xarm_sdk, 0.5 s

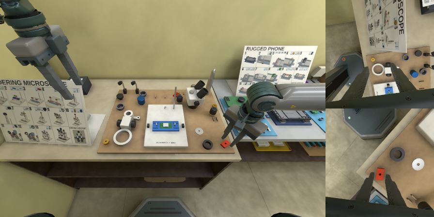R 407 -291 56, 0 0 -100, 83 56 0, 33. L 465 298 298, 0 -1 -100, 100 0 0, 63. Base. Head 0 48. Camera 134 0 568, 67 0 -74, 0 -100 0
right.set_servo_cartesian([406.8, -291.5, 56.1, -179.9, 0.1, 123.8])
right.set_gripper_position(219)
left.set_servo_cartesian([465.4, 297.6, 298.4, 179.8, 0.3, 89.9])
left.set_gripper_position(417)
base.move(0.0, 0.0, 0.0)
head.move(0.0, 47.8)

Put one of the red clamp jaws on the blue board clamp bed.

right.set_servo_cartesian([407.6, -291.6, 35.2, -179.9, 0.2, 123.8])
right.set_gripper_position(265)
left.set_servo_cartesian([465.2, 297.3, 298.6, 179.8, 0.3, 89.9])
base.move(0.1, -0.1, 0.0)
head.move(-0.1, 47.8)
